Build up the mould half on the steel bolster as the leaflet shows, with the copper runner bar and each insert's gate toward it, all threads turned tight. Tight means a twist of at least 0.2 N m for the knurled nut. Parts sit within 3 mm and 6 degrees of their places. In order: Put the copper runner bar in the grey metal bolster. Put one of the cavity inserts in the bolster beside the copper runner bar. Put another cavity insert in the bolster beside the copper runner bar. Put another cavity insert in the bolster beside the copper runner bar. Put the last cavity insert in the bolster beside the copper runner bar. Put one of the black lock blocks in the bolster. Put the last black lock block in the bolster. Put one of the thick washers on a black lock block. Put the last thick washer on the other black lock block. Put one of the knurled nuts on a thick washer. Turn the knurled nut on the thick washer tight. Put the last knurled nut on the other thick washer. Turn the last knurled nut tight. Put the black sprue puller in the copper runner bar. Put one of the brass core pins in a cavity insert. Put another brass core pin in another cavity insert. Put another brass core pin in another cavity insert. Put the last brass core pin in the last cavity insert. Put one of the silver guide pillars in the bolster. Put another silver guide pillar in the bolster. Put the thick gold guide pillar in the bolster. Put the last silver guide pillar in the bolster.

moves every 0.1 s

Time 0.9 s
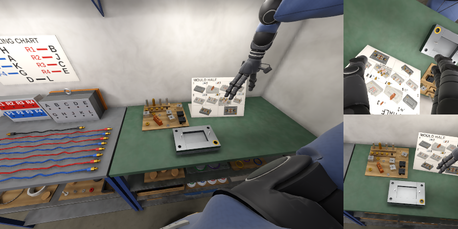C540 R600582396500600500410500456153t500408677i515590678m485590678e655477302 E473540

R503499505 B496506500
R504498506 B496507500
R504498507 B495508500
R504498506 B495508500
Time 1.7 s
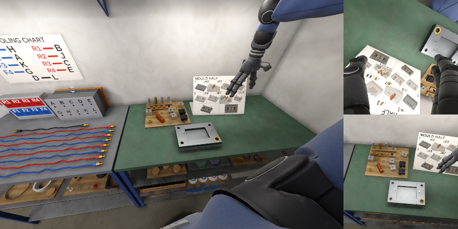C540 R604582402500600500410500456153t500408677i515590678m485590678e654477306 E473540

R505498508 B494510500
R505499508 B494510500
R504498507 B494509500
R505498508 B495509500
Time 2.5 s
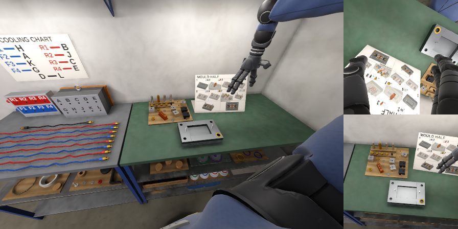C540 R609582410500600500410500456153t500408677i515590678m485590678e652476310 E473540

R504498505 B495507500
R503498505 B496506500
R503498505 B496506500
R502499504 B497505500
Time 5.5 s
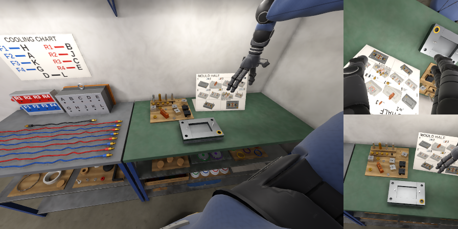C540 R608582415500600500410500456153t500410677i515588678m485588679e648475313 E473540

R463494502e478484513
R452496503500498501500t500510499i500490499m500490499e481493519
R446498504500498501500t500508499i500490499m500490499
R446499504500498501500t500507500i500489500m500489500
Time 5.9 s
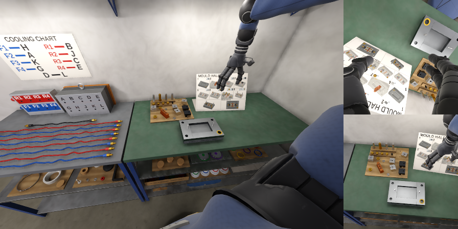C540 R589581417501600499412500453126t500424676i515573678m485573678e639468319 E473540

R446499504500498501500t500506500i500488500m500488500
R445499503500498501500t500506500i500488500m500488500e483503526
R445499503500498502500t500507500i500488500m500488500e483505527
R446500503500498502500t500508500i500488500m500488500e479502525
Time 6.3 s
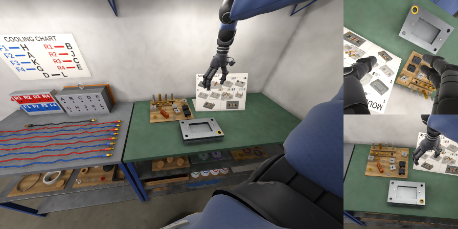C541 R566581419500600499413499451105t500432677i515559678m485559678e629467330 E473540

R446500504t500508500i500488500m500488500
R445501504501498501500t500509500i500488500m500488500
R445502504501498502500t500509500i500488500m500488500
R446502504500498502500t500510500i500488500m500488500e474505527
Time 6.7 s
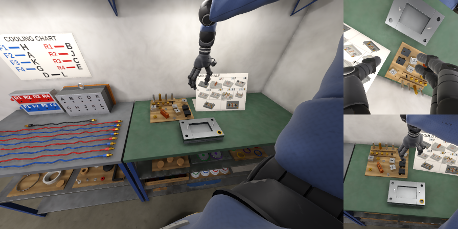C541 R543583421500600499414499448080t500442677i515545678m485545678e616464340 E473540

R447503504500498502500t500509500i500488500m500488500e478515532
R447505504500498501500t500510500i500488500m500488500e478519533
R446506504500498501500t500512500i500488500m500488500e473515531
R445506504500498501500t500512500i500495500m500495500e472517531
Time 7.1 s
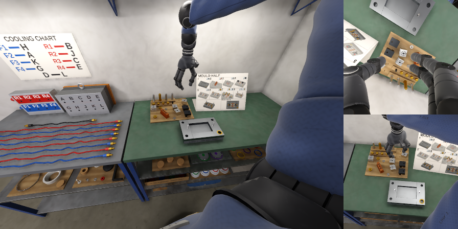C541 R520586424499600498416498446054t500455677i515531678m485531678e603468352 E473540

R446506503500498502500t500512500i500495500m500495500e470515529
R448510503500498502500t500512500i500498500m500498500e471519529
R453518503501497501500t500502499i500497499m500497499e473524530
R460528503501498501500t500502500i500499500m500499500e474525528
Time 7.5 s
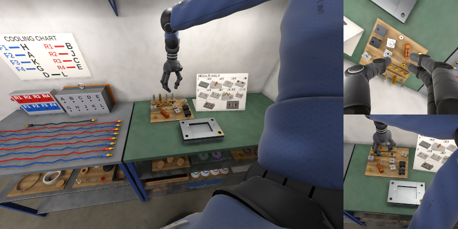C541 R500592426499600498418498443041t500465676i515528678m485528678e590475365 E473540

R468538502500498501500t500503499i500498499m500498499e478523524
R475544501500498502500t500516497i500490498m500490498
R483549500500498502500t500502500i500500501m500500501
R489551499501498501500t500503500i500498500m500498500
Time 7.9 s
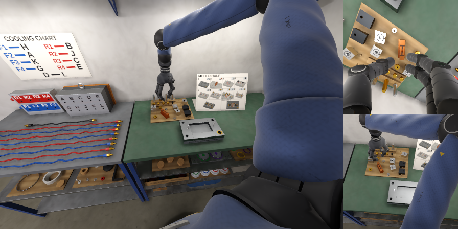C541 R490612427498600497420497441029t500473675i515524677m485524677e581484374 E473540

R494550499501498501500t500496501i500505501m500505501
R496548499t500499501e496530517
R498539499501499501500
R500529499501499501500
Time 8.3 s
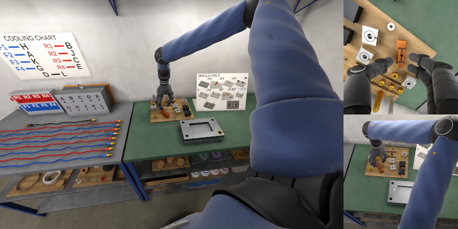C541 R488630427498600497421497439034t500470676i515527678m485527678e577494380 E473540

R500514498
R500504498
hold
Rt500502500i500499500m500499500
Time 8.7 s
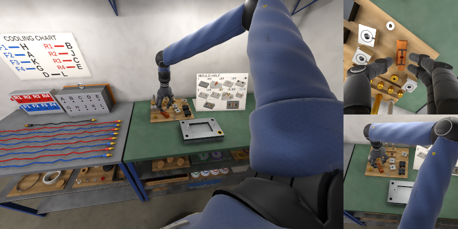C541 R488634427497600498421496439035t500470677i515528678m485528678e577496381 E473540

Rt500505499i500497500m500497500
Rt500502500i500499500m500499500
Rt500506498i500496499m500496499
Rt500499500i500500501m500500501
hold
Rt500497501i500501501m500501501
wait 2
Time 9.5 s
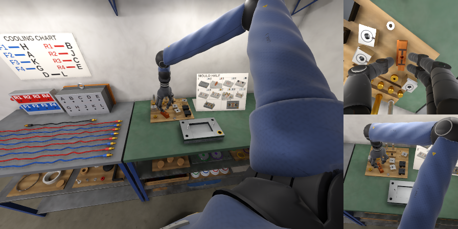C541 R488634427497600498421496439031t500473676i515526679m485526679e577496381 E473540

hold
hold
R499497497
hold
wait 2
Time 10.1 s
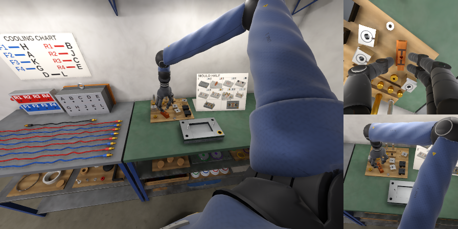C541 R488633426497600498421496439031t500473676i515526678m485526678e578496381 E473540

R499508498499500500500
R499518497
R499521497
R499516498
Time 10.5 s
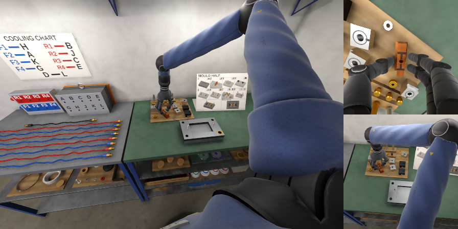C541 R488641426497600497421496439031t500473676i515526678m485526678e576499383 E473540

R500507498
hold
R500499498
Rt500504500i500495499m500495499
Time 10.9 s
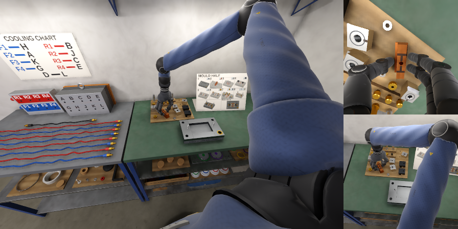C541 R488642426497600497421496439031t500473676i515526678m485526678e576500383 E473540

Ri500494499m500494499
Rt500504501i500494500m500494500
Rt500504500i500495500m500495500
Rt500505500i500496500m500496500
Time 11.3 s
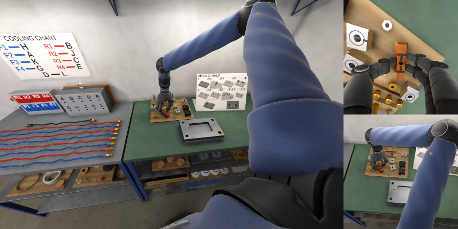C541 R488642426497600497421496439021t500477677i515520678m485520678e576500383 E473540

R500498499t500506500i500500499m500500499
Rt500505500i500501500m500501500
Rt500505498i500495498m500495498
Rt500514493i500485495m500485495
Rt500523488i500477491m500477491
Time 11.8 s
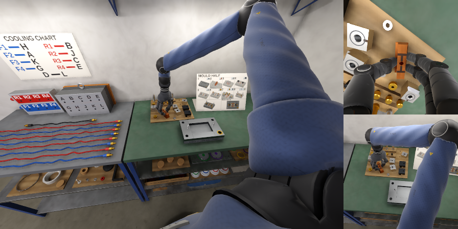C541 R488642426497600497421496439017t500481677i515520678m485520678e576500383 E473540

R499497499t500525486i500476490m500476490
R500492499t500526487
R500486499
R499481498i500478491
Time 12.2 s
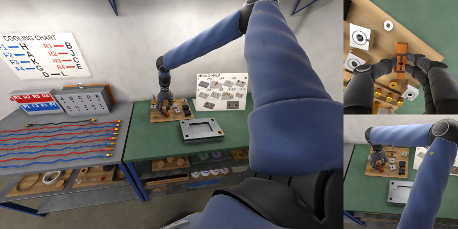C541 R488640426497600497421496439014t500482676i515518678m485518678e576499382 E473540

R499479498
R499484498
Re501504502
hold
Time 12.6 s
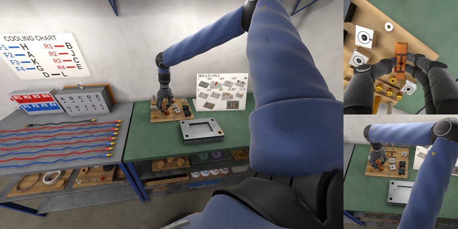C541 R488635426497600497421496439014t500482676i515518678m485518678e577497382 E473540

hold
R504488497500501500500
R509478492501503500500
R520472484501506500500
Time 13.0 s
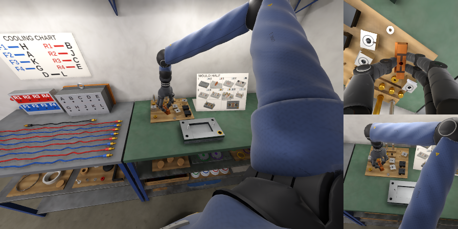C541 R491631424497600498419496441014t500482676i515518678m485518678e581496380 E473540

R531472477501509500500
R539476472501510501500
R542480471501510500500
R543484470501510500500e551505480
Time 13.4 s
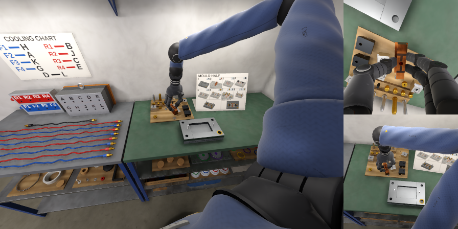C541 R505623414495600500413496452014t500482676i515518678m485518678e600492372 E473540

R543486469500510500500
R543489469500510500500
R543491469500510500500
R544493469501510500500
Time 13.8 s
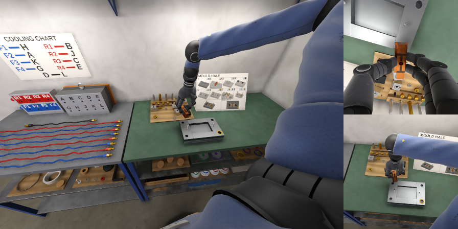C541 R525619400494600503406496467014t500482676i515518678m485518678e623496361 E473540

R544495469501510500500e553525472
R544498469500510500500e552532472
R543504470500510500500e548535472
R537513473500509500500e537523473
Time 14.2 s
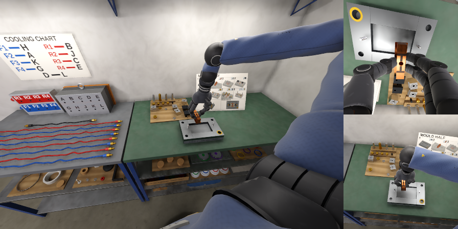C541 R541620390493600505402495479014t500482676i515518678m485518678e645508348 E473540

R529522478500508500500e523510478
R516523487500506499500e511505490
R506520494500503499500e503508500
R501511498e501507502
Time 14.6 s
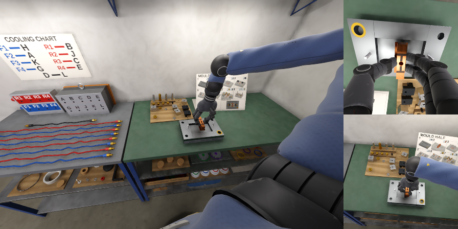C541 R550631384494600506401495488014t500482676i515518678m485518678e651511343 E473540

hold
hold
hold
R498499497
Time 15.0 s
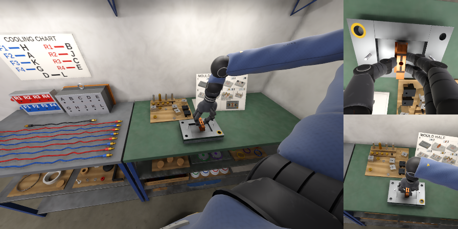C541 R550631384494600506401495488014t500482676i515518678m485518678e651512343 E473540

R497501496501501501500
R498502496
R500502497
R500502497499500500500
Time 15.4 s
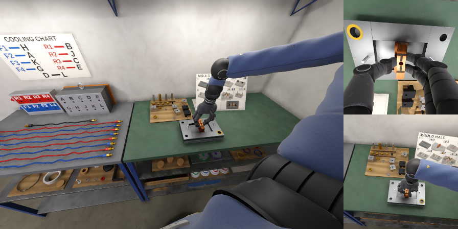C541 R549633383493600506401494488014t500482676i515518678m485518678e651513343 E473540

R499501497498500499500
R499500499498500499500
R500500500498500500500
R500499499498500500500
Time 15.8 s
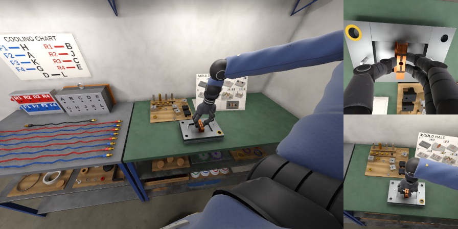C541 R550635383494600503401494489014t500482676i515518678m485518678e650512345 E473540

hold
hold
R499500499499500500500
R499503500497500500500
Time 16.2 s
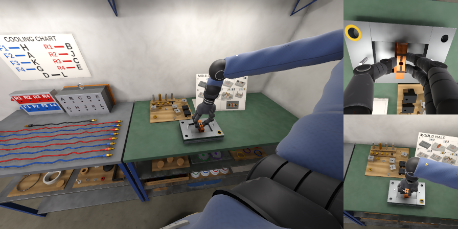C541 R549636383494600502401494488014t500482676i515518678m485518678e649512346 E473540

R500505500
R500505499
hold
hold
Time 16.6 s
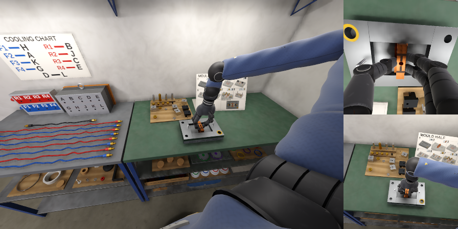C541 R549638383494600499401494489014t500482676i515518678m485518678e648512347 E473540

hold
hold
R499499499t500513495i500488496m500488496
Rt500501500i500499500m500499500
Rt500498500i500501500m500501500
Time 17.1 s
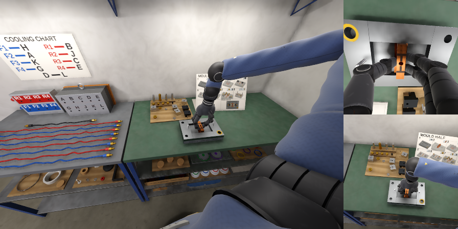C541 R549639383494600500401494489015t500481676i515518678m485518678e648512347 E473540

Rt500498500i500503500m500503500
Rt500497499i500504499m500504499
Rt500495500i500505500m500505500
R500499498t500495500
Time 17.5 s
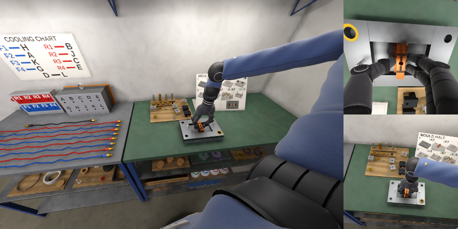C541 R549639384494600500401494489023t500477676i515522678m485522678e648512347 E473540

hold
hold
hold
R499489499
R499479500
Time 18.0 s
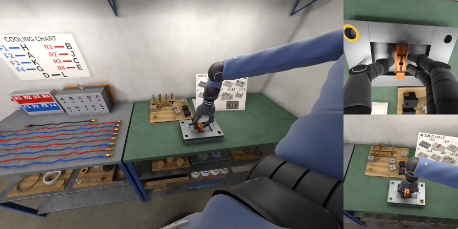C541 R549637383494600500401494489028t500474676i515524678m485525678e648512347 E473540

R496473507500501499500
R492474516500503499500t500495500i500505500m500505500
R486480532500504499500t500487500i500513500m500513500
R482488544500505499500e470482520
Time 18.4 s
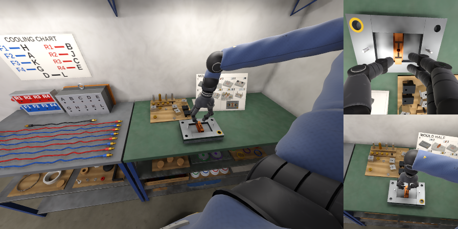C540 R546628391495600500400495492037t500469676i515529678m485529678e642504348 E473540

R480494550499506499500
R480497550500506500500
R481497550501506500500
R482497550501506500500
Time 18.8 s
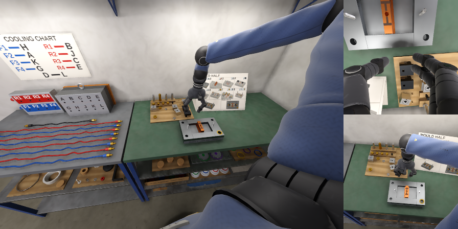C541 R539627413496600499400496501054t500461676i515537678m485537678e626496358 E473540

R483498550501506500500
R484498552501506499500e464501523
R486498553501506499500
R488499553501506500500
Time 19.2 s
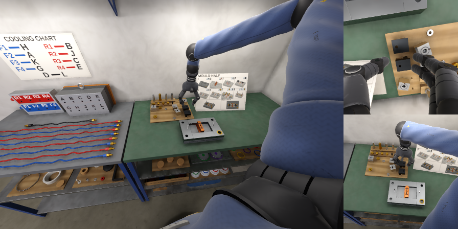C541 R532626435498600498400498510054t500461676i515537678m485537678e609495368 E473540

R492499553502506500500
R497500552502506499500
R499504551502506499500
R500510546501506499500
